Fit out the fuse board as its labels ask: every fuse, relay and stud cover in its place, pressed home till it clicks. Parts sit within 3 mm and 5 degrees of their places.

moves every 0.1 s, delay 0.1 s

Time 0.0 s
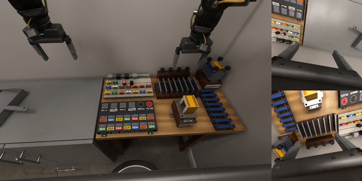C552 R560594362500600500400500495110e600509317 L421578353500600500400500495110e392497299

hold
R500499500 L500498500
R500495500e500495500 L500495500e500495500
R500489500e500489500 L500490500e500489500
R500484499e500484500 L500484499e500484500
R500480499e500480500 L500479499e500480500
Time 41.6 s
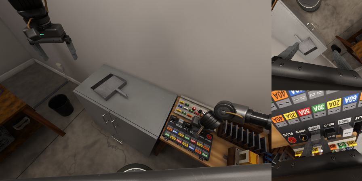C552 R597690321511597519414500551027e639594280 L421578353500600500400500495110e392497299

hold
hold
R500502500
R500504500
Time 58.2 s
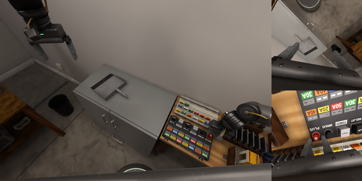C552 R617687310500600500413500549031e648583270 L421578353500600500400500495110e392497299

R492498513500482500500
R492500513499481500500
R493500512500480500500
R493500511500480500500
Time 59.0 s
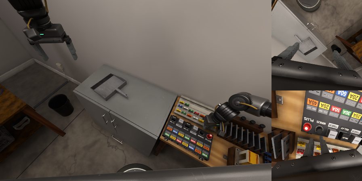C552 R611685320500600500400500502020e644586278 L421578353500600500400500495110e392497299

R493500512500481500500
R492500511500481500500
R493500511500480500500e494499512
R493500512500480500500
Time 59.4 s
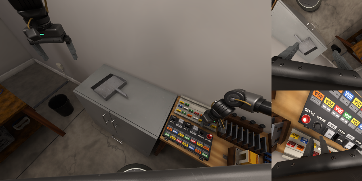C552 R608685324500600500403500475020e641587282 L421578353500600500400500495110e392497299

R493499512500480500500
R493499512500481500500
R493500512500481500500
R492500512500481500500
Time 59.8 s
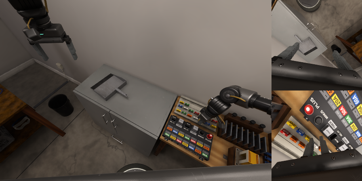C552 R605685329500600500414500449020e638587287 L421578353500600500400500495110e392497299

R492500512501480500500
R492500512501480500500
R493500511500480500500
R493500512500481500500
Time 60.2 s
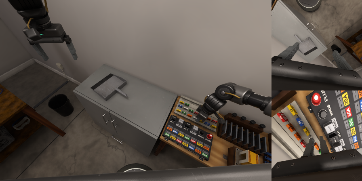C552 R602685334500600500431500428020e635587291 L421578353500600500400500495110e392497299

R491502516500484500500
R487505523500490500500
R485508523500495500500
R489511517
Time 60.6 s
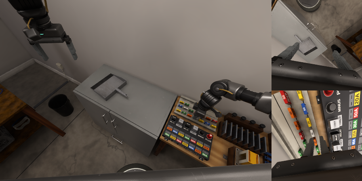C552 R598686341500600500448500415020e630589297 L421578353500600500400500495110e392497299

R494510509
hold
hold
hold
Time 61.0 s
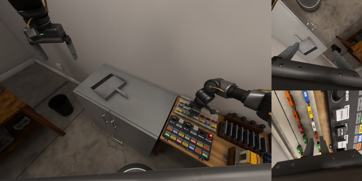C552 R595689345500600500449499414020e625591301 L421578353500600500400500495110e392497299

hold
R500507500
R500513500
R500517499
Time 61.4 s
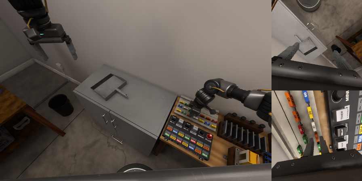C552 R595690345500600500449500414020e625591301 L421578353500600500400500495110e392497299

R500514499
R500508499
R500503500
hold
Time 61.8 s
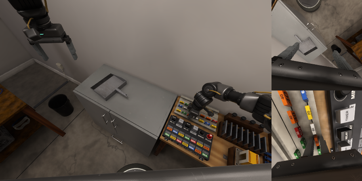C552 R595695345500600500449500414020e623594301 L421578353500600500400500495110e392497299

R500500500500500500480
hold
hold
hold
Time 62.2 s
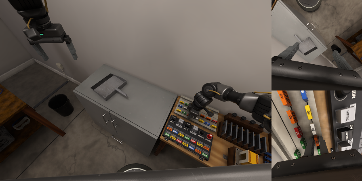C552 R595696345500600500449500414010e623594301 L421578353500600500400500495110e392497299

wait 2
R500498500
R500492500
R498483499
R493474496
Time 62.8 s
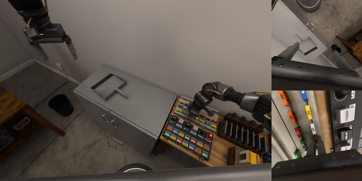C552 R595694345500600500449500414008e623594301 L421578353500600500400500495110e392497299

R485469492e508485502
R472475485
R462484479
R455493476
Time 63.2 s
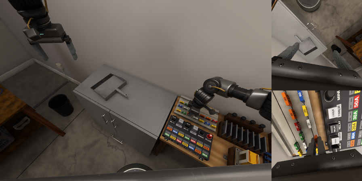C552 R589684342500600500449500414008e626589301 L421578353500600500400500495110e392497299

R454497475e484503513
R454501476e480499518
R456503477e477499520
R460509479
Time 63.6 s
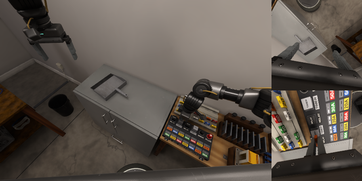C552 R572682332500600500449500414008e621591305 L421578353500600500400500495110e392497299

R468514483
R481517489
R492516495
R499510498
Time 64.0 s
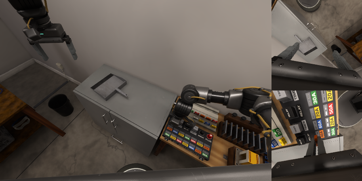C552 R559687326500600500449500414008e613595309 L421578353500600500400500495110e392497299

hold
hold
hold
R500502500
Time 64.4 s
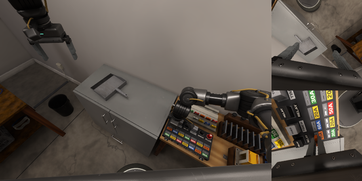C552 R558689325500600500449500414008e612596309 L421578353500600500400500495110e392497299

R500505500
R500507500
R500507500
R500509500
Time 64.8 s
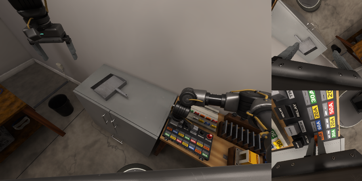C552 R558691325500600500449500414008e611597308 L421578353500600500400500495110e392497299

R500512500
R500515500
R500516500
R500515500
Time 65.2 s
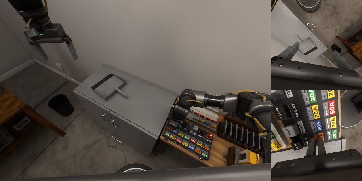C552 R559694326500600500449500414008e611599309 L421578354500600500400500495110e392497300

R500511500
R500505500
R500500500
R500498500
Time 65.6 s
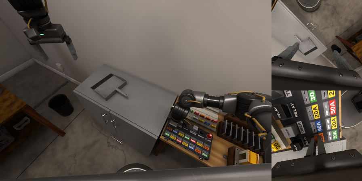C552 R558694326500600500449500414008e611599308 L421578353500600500400500495110e392497299

hold
hold
hold
hold
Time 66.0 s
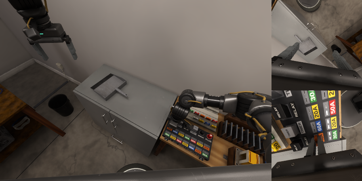C552 R558694325500600500449500414008e611599308 L421578353500600500400500495110e392497299

R500498500500500500510
hold
hold
hold
hold
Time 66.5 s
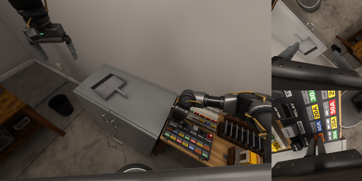C552 R558694325500600500449499414008e611599307 L421578353500600500400500495110e392497299

hold
hold
hold
R500496499
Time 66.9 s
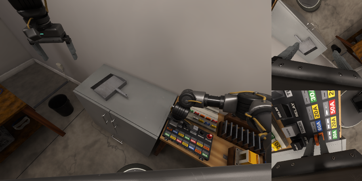C552 R558694325500600500449500414018e611599308 L421578353500600500400500495110e392497299

R500487499
R503479504
R507474511
R514478522500500500503
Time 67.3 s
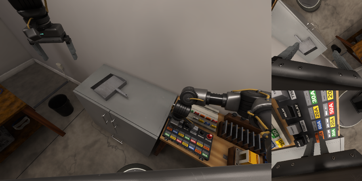C552 R559688326500600500449500414018e612596308 L421578353500600500400500495110e392497299

R522487535e506481507
R529495544
R530499547
R530500547
